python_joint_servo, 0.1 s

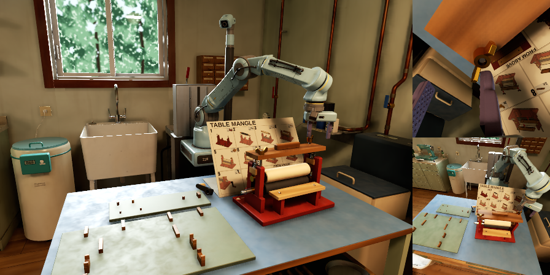R joints -12 46 12 60 -35 89 -156, 668 193 239, -1 0 -100, -47 -88 0, 56. Torso joints 575. Base. Camera 1434 -496 454, -91 33 -23, 34 94 1
arm.servo_j([-0.206, 0.806, 0.217, 1.050, -0.615, 1.560, -2.715])
arm.gripper.move(0.056)
torso.move(0.575)
base.move(0.000, 0.000, 0.000)

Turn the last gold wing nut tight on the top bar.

arm.servo_j([-0.232, 0.871, 0.207, 0.915, -0.647, 1.644, -2.752])
